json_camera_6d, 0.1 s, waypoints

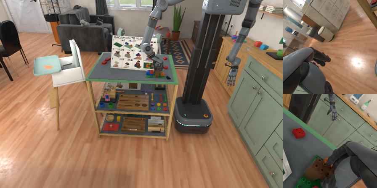R 143 -218 1414, -3 80 60, 100 5 -3, 25, tips 17 24 124, 25 66 124, 6 66 124, -14 43 57. L 894 -117 1618, 11 91 41, 55 -40 74, 96, tips 17 13 122, 29 -106 123, 6 -107 125, -18 -107 121. Base. Camera 1520, 2 -81 -59
{"right": {"position": [0.143, -0.218, 1.414], "rotation": [0.056, -0.597, 0.801, 0.998, 0.054, -0.029], "gripper": 0.025, "thumb": [0.017, 0.024, 0.124], "index": [0.025, 0.066, 0.124], "middle": [0.006, 0.066, 0.124], "ring": [-0.014, 0.043, 0.057]}, "left": {"position": [0.894, -0.117, 1.618], "rotation": [-0.830, -0.139, 0.540, 0.546, -0.399, 0.736], "gripper": 0.096, "thumb": [0.017, 0.013, 0.122], "index": [0.029, -0.106, 0.123], "middle": [0.006, -0.107, 0.125], "ring": [-0.018, -0.107, 0.121]}, "base": [0.000, 0.000, 0.000]}

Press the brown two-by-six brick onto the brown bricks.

{"right": {"position": [0.142, -0.210, 1.422], "rotation": [0.055, -0.557, 0.829, 0.998, 0.054, -0.030], "gripper": 0.011, "thumb": [0.021, 0.056, 0.113], "index": [0.024, 0.051, 0.120], "middle": [0.006, 0.051, 0.118], "ring": [-0.013, 0.043, 0.057]}, "left": {"position": [0.892, -0.117, 1.617], "rotation": [-0.827, -0.139, 0.545, 0.550, -0.397, 0.734], "gripper": 0.096, "thumb": [0.017, 0.013, 0.122], "index": [0.029, -0.106, 0.123], "middle": [0.006, -0.107, 0.125], "ring": [-0.018, -0.107, 0.121]}, "base": [0.000, 0.000, 0.001]}
